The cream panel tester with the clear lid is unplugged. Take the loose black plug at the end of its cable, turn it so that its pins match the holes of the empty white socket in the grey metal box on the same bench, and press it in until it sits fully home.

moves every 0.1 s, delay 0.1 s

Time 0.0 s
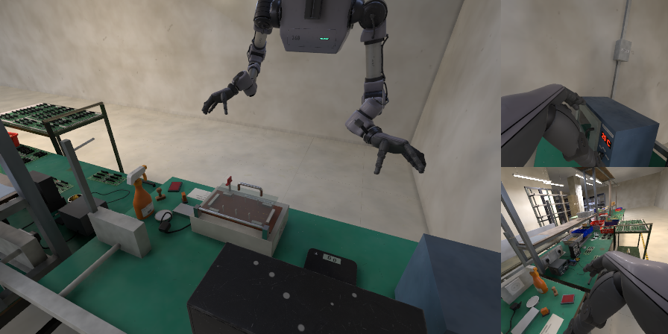C531 R457600549481572433404499527096t515488623i526605624m505606625r484606622l460602603e512544649 L613600409490561422414535538096t515512623i526395624m505394625r484394622l460398603e641579526

hold
B503499500
B511498500
B522495500
B534493500
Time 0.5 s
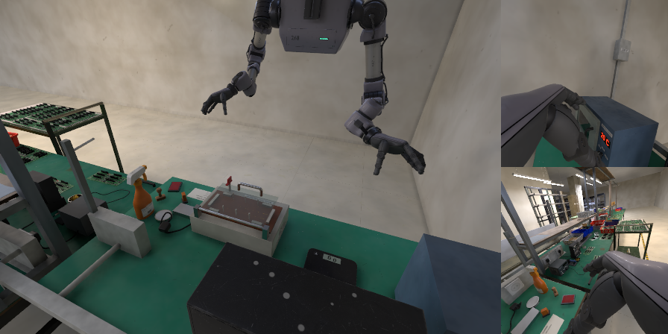C531 R456600547481572434404499527096t515488623i526605624m505606625r484606622l460602603e511544647 L612600407490562422415535538096t515512623i526395624m505394625r484394622l460398603e640579525

B544490500
B552489500
B558487500
B563486501
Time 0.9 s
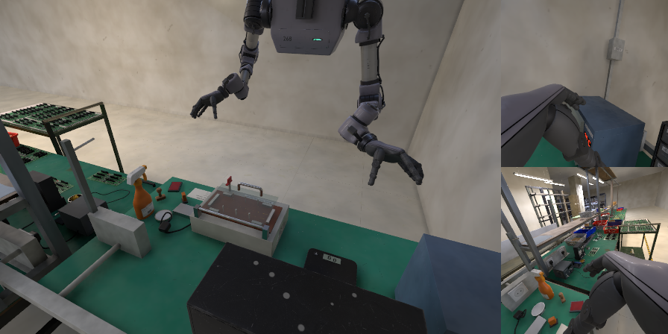C531 R442600528481572433404499527096t515488623i526605624m505606625r484606622l460602603e497544628 L598600389490561422415535538096t515512623i526395624m505394625r484394622l460398603e626579506

B566485501
B567485500
B565486500
B564487500
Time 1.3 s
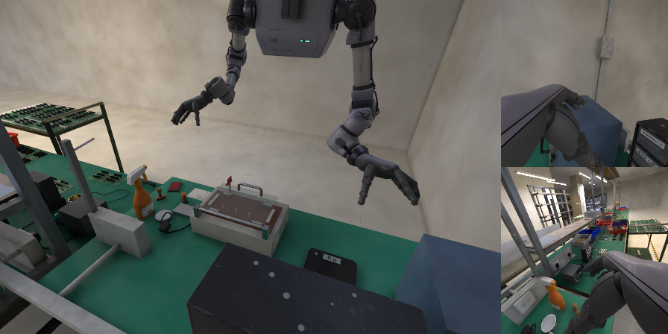C531 R427600508481572433404499527096t515488623i526605624m505606625r484606622l460602603e484544611 L583600369490561422414535538096t515512623i526395624m505394625r484394622l460398603e613579489

B559487500
B551489500
B542491501
B532493501
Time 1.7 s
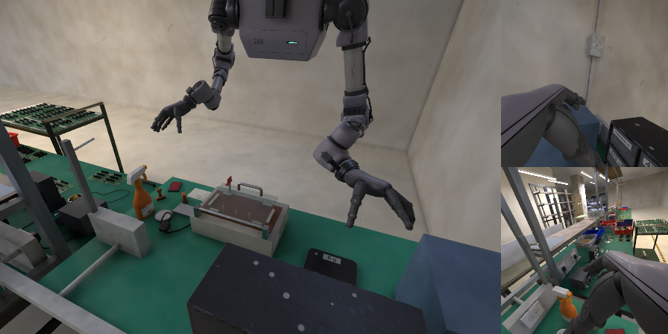C531 R412600488481572433404499527096t515488623i526605624m505606625r484606622l460602603e469544590 L568600349490561422414535538096t515512623i526395624m505394625r484394622l460398603e598579468

B522495500
B511497500
hold
hold
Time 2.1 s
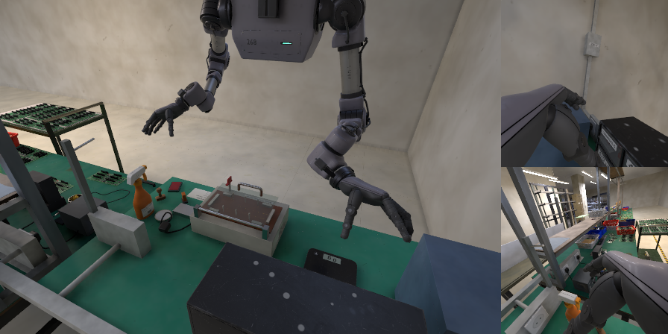C531 R407600481481572433404499527096t515488623i526605624m505606625r484606622l460602603e463544581 L564600342491561422414535538096t515512623i526395624m505394625r484394622l460398603e592579459

hold
hold
hold
hold
R502505498501498498500
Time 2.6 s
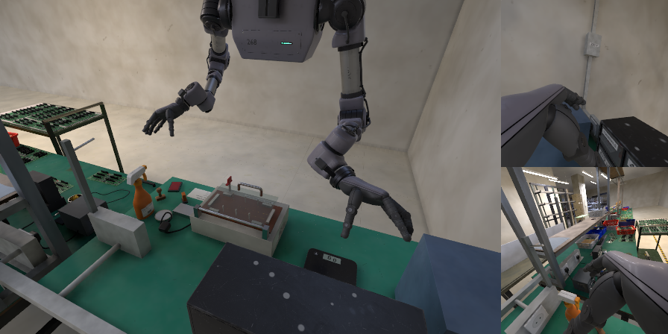C531 R408600482481572433404499527096t515488623i526605624m505606625r484606622l460602603e463544581 L564600342491561422414535538096t515512623i526395624m505394625r484394622l460398603e592579460

R505512495502495496500
R510522491503490492500
R516530486503485489500
R522535483501480487500
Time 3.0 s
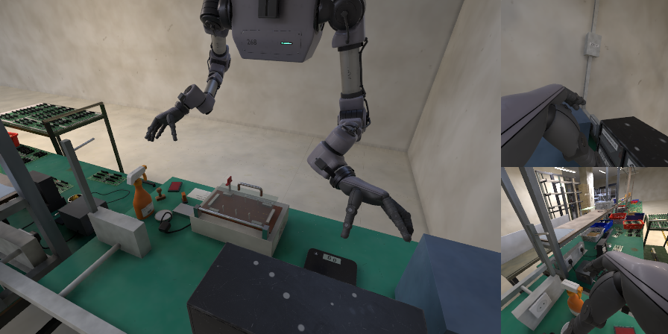C531 R412609478497576435401508514096t515488623i526605624m505606625r484606622l460602603e464547579 L564600342491561422414535538096t515512623i526395624m505394625r484394622l460398603e592579460

R527535481499477486500
R528528482495478488500
R529521483492480490500
R527514484489482493500
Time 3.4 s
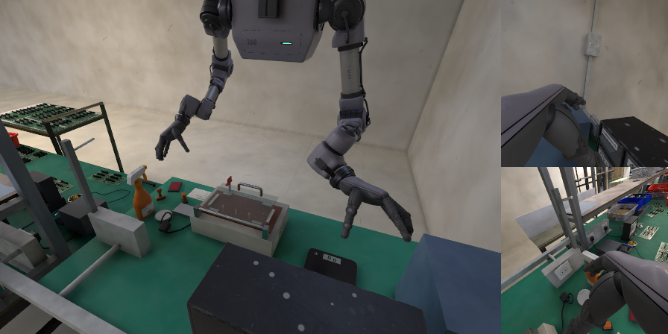C531 R425621470530569434405525482096t515488623i526605624m505606625r484606622l460602603e468553575 L564600342491561422414535538096t515512623i526395624m505394625r484394622l460398603e592579460

R524509485487484496500
R520504486485488499500
R518501487484492501500
R513499487484497504500
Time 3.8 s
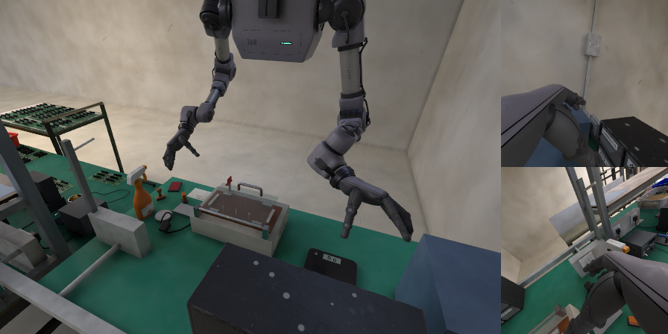C531 R434623464544555429410522462096t515488623i526605624m505606625r484606622l460602603e470555572 L564600342491561422414535538096t515512623i526395624m505394625r484394622l460398603e592579460

R507499488485503507500
R500501490487510512500
R496503492488516515500e532512482
R492503493490520518500e532511479
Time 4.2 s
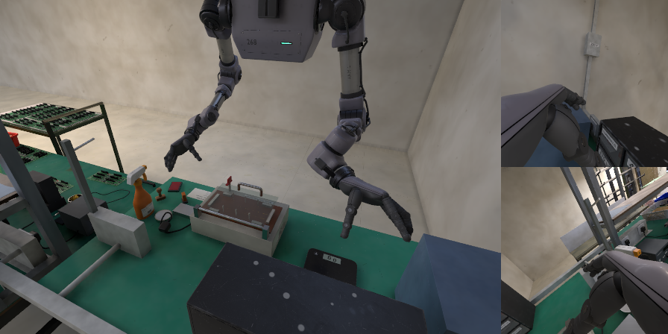C531 R435622458527543414405498470096t515488623i526605624m505606625r484606622l460602603e481560566 L564600342491561422414535538096t515512623i526395624m505394625r484394622l460398603e592579460

R489503496494523519500
R488503498498524518500
R487504501502524515500
R485506503508522511500
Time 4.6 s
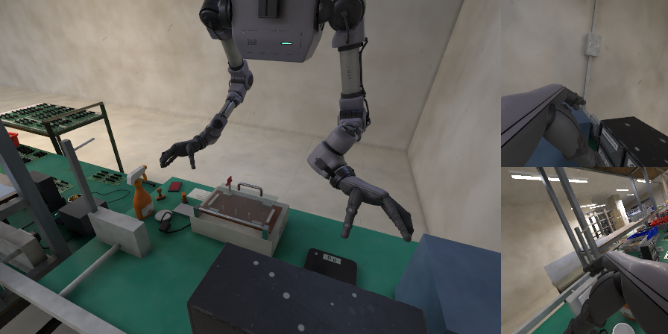C531 R429623457490541409403475499096t515488623i526605624m505606625r484606622l460602603e491564559 L564600342491561422414535538096t515512623i526395624m505394625r484394622l460398603e592579460

R486510505512521507500
R488514505516520503500
R491517505519518500500
R493517503521516497500
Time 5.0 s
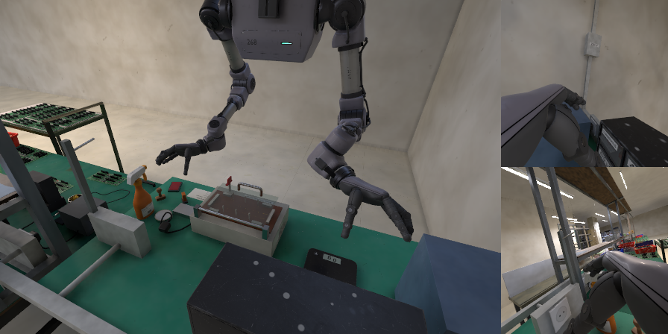C531 R422628460460554426409464523096t515488623i526605624m505606625r484606622l460602603e493567552 L564600342491561422414535538096t515512623i526395624m505394625r484394622l460398603e592579460

R496518501523514494500
R498517497525512492500
R498514495527510490500
R499510491528509488500
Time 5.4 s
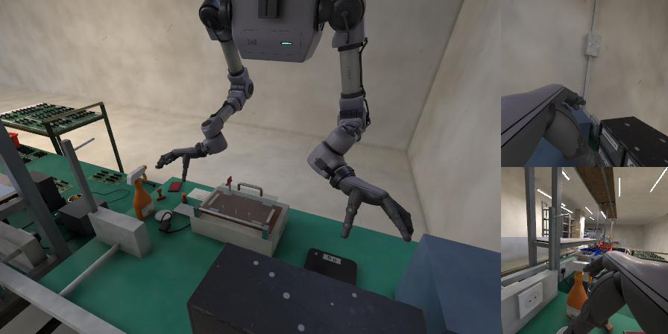C531 R420636461454578457411464529096t515488623i526605624m505606625r484606622l460602603e491571546 L564600342491561422414535538096t515512623i526395624m505394625r484394622l460398603e592579460

R498504488529507486500
R496496484528505485500
R493488481527504484500
R491480479525503485500
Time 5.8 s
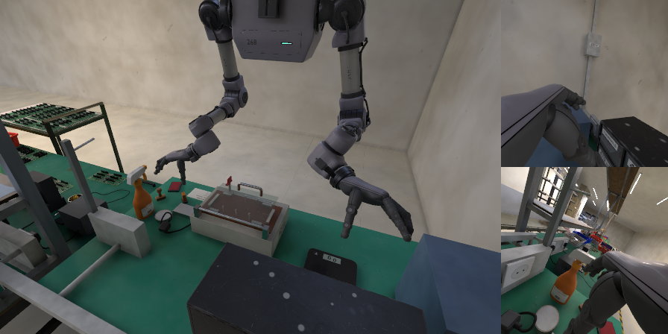C531 R419637456472596500407473524096t515488623i526605624m505606625r484606622l460602603e481579528 L564600342491561422414535538096t515512623i526395624m505394625r484394622l460398603e592579460

R489475481522502486500
R491478486515502490500
R493483491510502493500
R497492496
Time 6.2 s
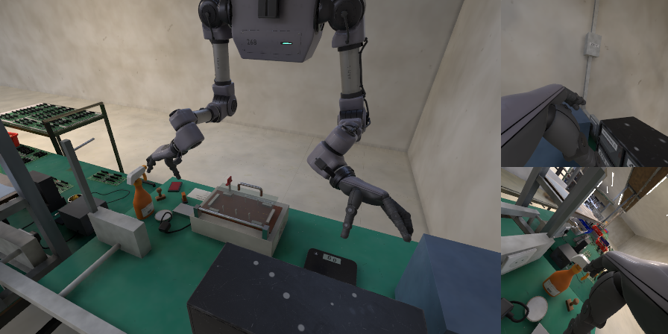C531 R416629451487597522404482522096t515488623i526605624m505606625r484606622l460602603e472582516 L564600342491561422414535538096t515512623i526395624m505394625r484394622l460398603e592579460

R499497498
hold
hold
hold
Rr500499500
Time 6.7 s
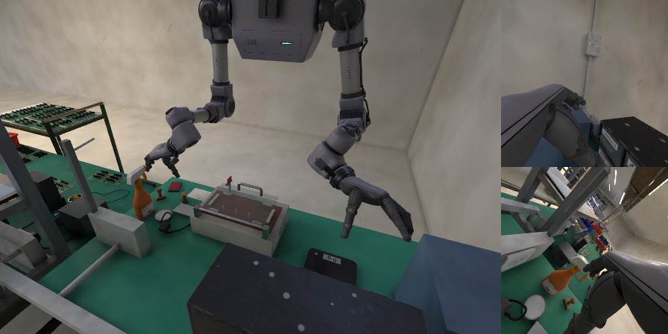C531 R416627451489596525404483522096t515488623i526605624m505606625r484606622l460602603e470582513 L564600342491561422414535538096t515512623i526395624m505394625r484394622l460398603e592579460

Rr502480501l502492504
Rr504448487l508464505
Rr505437457l512440485
Rr503456447l511445458
Rr501484458l505471454
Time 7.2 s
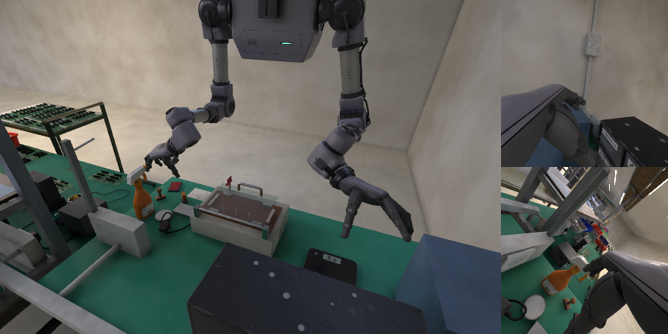C531 R416627451489596525404483522096t515488623i526605624m505606625r489546596l471553601e470582513 L564600342491561422414535538096t515512623i526395624m505394625r484394622l460398603e592579460

Rl501494472
Rr500500494l500501490
Rl500501496
R500504500l500501497e500504500 L500504500e500504500
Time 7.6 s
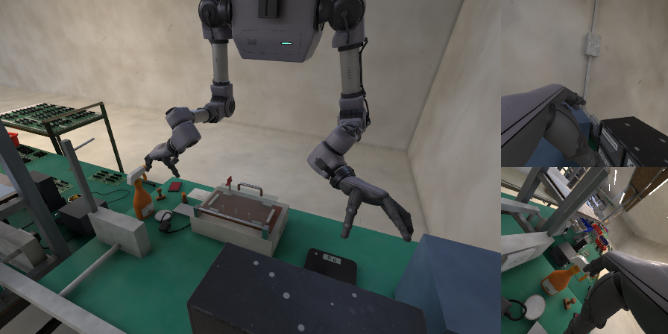C531 R416627451489596525404483522096t515488623i526605624m505606625r489540567l473537563e470582513 L564600342491561422414535538096t515512623i526395624m505394625r484394622l460398603e592579460

R500510500e500510500 L500510500e500510500
R500517501e500517500 L500518500e500517500
R500523500e500521500 L500523500e499521501
R500527500e500522500 L500527500e498523501
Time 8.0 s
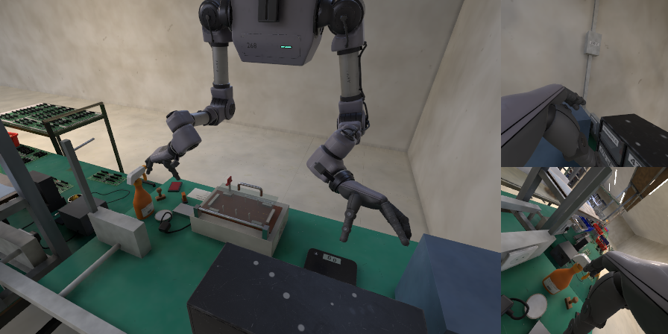C531 R416633451489596525404483522096t515488623i526605624m505606625r489540566l473538560e470588513 L564605342491561422414535538096t515512623i526395624m505394625r484394622l460398603e592586460

R500525500e500521500 L500525500e499522501
R500523500e500521500 L500522500e500521500
R500521500e500522500 L500521500e500521500
R500520500e500522500 L500521500e501521500
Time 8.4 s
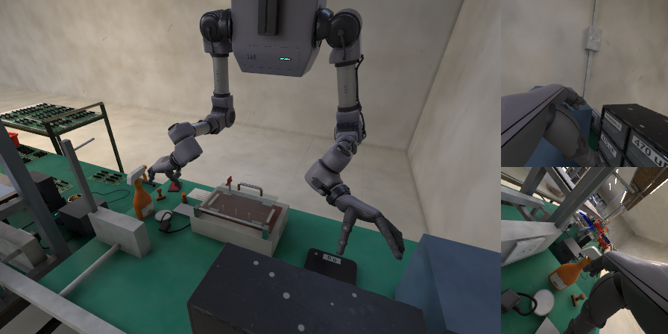C531 R416642451489596525404483522096t515488623i526605624m505606625r489540566l473538560e470595513 L564614342491561422414535538096t515512623i526395624m505394625r484394622l460398603e591592460

R500521500e500521500 L500521500e500521500
R500520500e500521500 L500519500e501521500
R500520500e500521500 L500520500e501521500
R500520500e500521500 L500521500e500521500
